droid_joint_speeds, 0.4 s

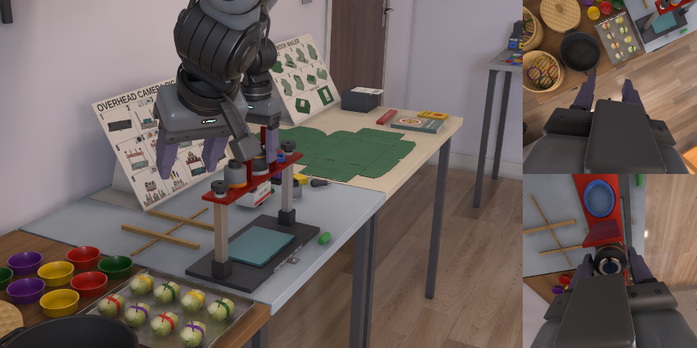R joints 71 29 -110 98 -63 -20 -93, 390 -140 1014, -1 -1 -100, -94 34 0, 63. L joints 75 99 -98 116 -42 14 52, 376 422 1194, 33 -46 -83, -81 -58 0, 50. Torso joints 697. Base. Camera 146 1190 1480, 16 -92 -35, -98 -17 0

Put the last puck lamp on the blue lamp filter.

[0.05, 0.02, 0.03, 0.07, -0.06, 0.02, 0.05, 0.26, 0.00, 0.00, 0.00, 0.00, 0.00, 0.00, 0.00, 0.47, 0.000, 0.000, 0.000, 0.000]
